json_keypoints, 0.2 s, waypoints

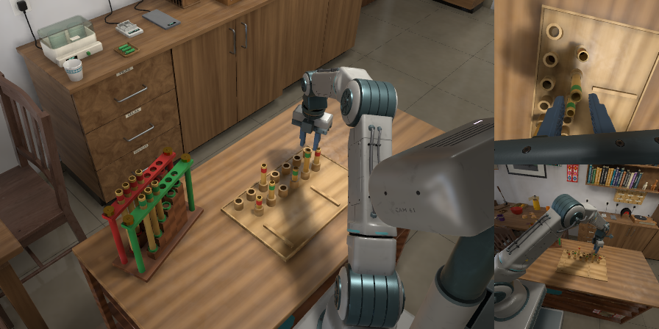R 507 -425 153, 0 0 -100, -97 -25 0, 32. Base. Camera -96 516 1119, 49 -53 -69, -74 -68 0
{"arm": {"points": [507.2, -424.7, 273.3, 532.2, -418.3, 153.4, 482.2, -431.1, 153.3]}, "base": [0.0, 0.0, 0.000]}

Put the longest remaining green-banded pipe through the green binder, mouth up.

{"arm": {"points": [507.1, -424.8, 259.7, 532.2, -418.3, 139.8, 482.2, -431.1, 139.7]}}
